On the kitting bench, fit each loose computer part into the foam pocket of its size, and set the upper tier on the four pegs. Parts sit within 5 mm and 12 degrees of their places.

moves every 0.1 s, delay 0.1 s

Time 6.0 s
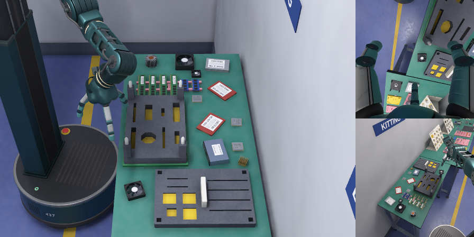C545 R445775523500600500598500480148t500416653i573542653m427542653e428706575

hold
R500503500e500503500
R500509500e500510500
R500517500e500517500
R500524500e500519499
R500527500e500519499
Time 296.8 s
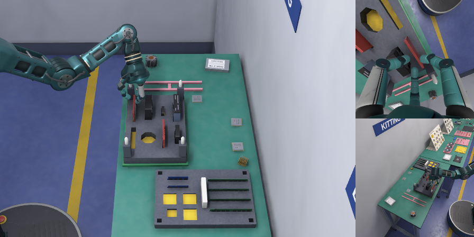C545 R462803583495600500447497585027t500479653i519511652m481511653e404762561

R500495500
hold
hold
hold
B506500506
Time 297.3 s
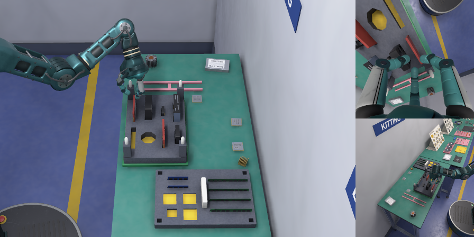C545 R462801583495600500446497584027t500479653i519511652m481511653e404762561

B515500517
B527501530
R503502502 B537501541
R503502503499499500500 B546502550
R502502503 B553503558
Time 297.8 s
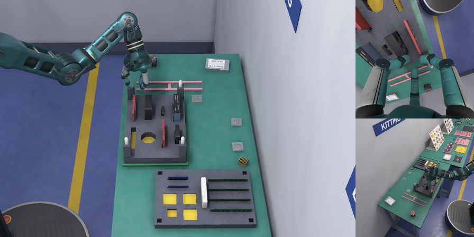C545 R468800598495600500439497579027t500479653i519511652m481511653e414762574

B559504565
B564504569
B566504570
B567504571
B565504570
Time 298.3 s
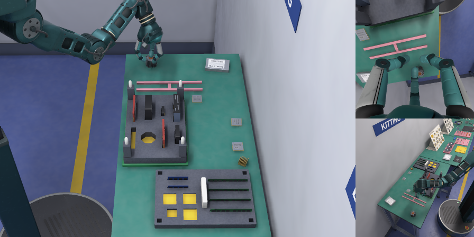C545 R475801637496600498422498562027t500479653i519511652m481511653e427762598

B562504566
B557504561
B550503553
B541502543
B532502533
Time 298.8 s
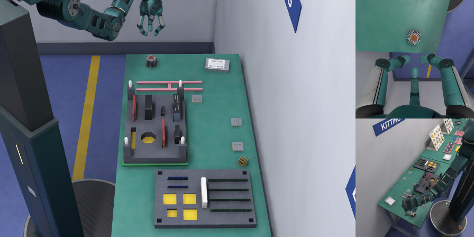C545 R472801683496600497408498540027t500479653i519511652m481511653e436762634

B521501522
R499498497 B511501509
R500498497
hold
hold
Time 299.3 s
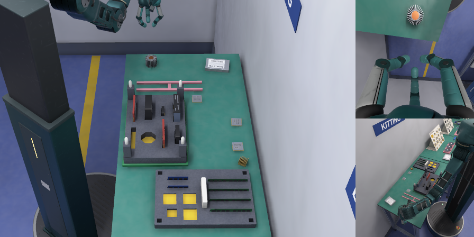C545 R471801692496600497406498535027t500479653i519511652m481511653e437762640

hold
hold
R502502483500494500500t500496500i503502501m497502500 B500500500
R503505463501488499500t500491500i508504501m492505500
R504512454502485499500t500486500i512507501m488507500
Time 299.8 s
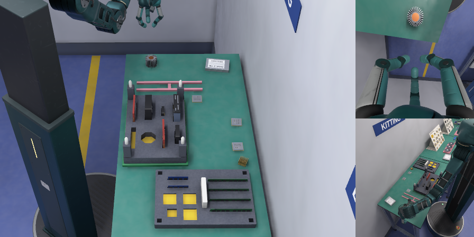C545 R472801687497600497404498530030t500477653i520512652m480511653e436768633

R504520456502484499500t500486500i512507500m487507500
R504531465501484499500
R503539476501485498500
R501537488501489499500
R500528496500494500500
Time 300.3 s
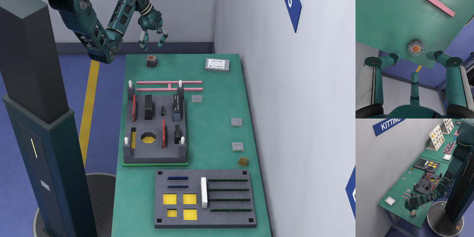C545 R473816668500600500400500501061t500461653i533519653m466519653e431781611

R500516499500497500500
hold
hold
hold
R500509498500501499500
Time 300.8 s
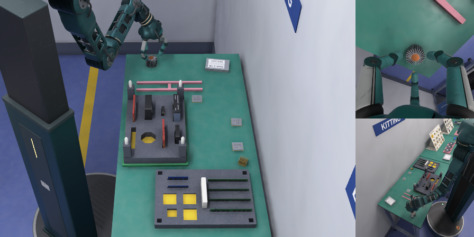C545 R473822668499600500400499497061t500461653i534519653m466520653e430782609

R500517496
R500515497
R501508499
hold
hold
